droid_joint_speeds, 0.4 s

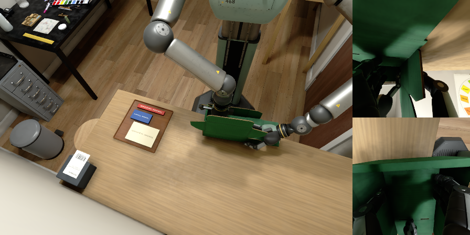R joints 86 6 -121 94 -59 -6 -8, 441 -7 856, 0 -1 -100, -100 -9 0, 98, tips 0 -59 145, 23 57 147, 0 57 147, -23 57 147. L joints 60 56 -109 94 -4 16 -41, 505 140 855, 27 -78 -57, 95 30 4, 52, tips 0 8 143, 23 -67 142, 0 -62 147, -23 -62 147. Torso joints 837. Base. Camera 915 12 1774, -43 -22 -88, -29 95 -9

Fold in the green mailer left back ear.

[0.00, -0.02, -0.05, -0.03, 0.05, 0.02, 0.00, 0.08, 0.000, -0.002, -0.001, 0.000, 0.003, 0.001, 0.000, 0.004, 0.001, 0.000, 0.004, -0.001, 0.00, 0.00, 0.00, 0.00, 0.00, 0.00, 0.00, 0.59, 0.000, 0.000, 0.000, 0.000, 0.000, 0.000, 0.000, 0.000, 0.000, 0.000, 0.000, 0.000, -0.002, 0.000, 0.000, 0.000]
